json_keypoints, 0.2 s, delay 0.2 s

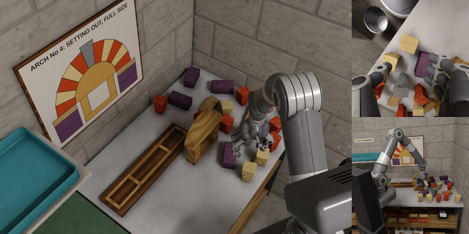R 527 -129 170, -1 0 -100, 40 91 -1, 80, tips 0 -56 176, 30 47 178, 0 47 178, -30 47 178. Base. Camera -118 476 1376, 59 -25 -77, -40 -92 -1
{"arm": {"points": [528.9, -128.3, 290.2, 507.0, -174.3, 170.6, 547.4, -82.8, 169.8], "thumb": [0.0, -56.1, 175.9], "index": [30.3, 47.2, 178.0], "middle": [0.0, 47.2, 178.0], "ring": [-30.3, 47.2, 178.0]}, "base": [0.0, 0.0, 0.000]}

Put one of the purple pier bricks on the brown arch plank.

{"arm": {"points": [590.4, -99.8, 226.2, 567.0, -138.0, 106.2, 614.3, -62.0, 106.1], "thumb": [0.0, -50.5, 175.9], "index": [30.3, 45.0, 178.1], "middle": [0.0, 45.0, 178.1], "ring": [-30.3, 45.0, 178.1]}}
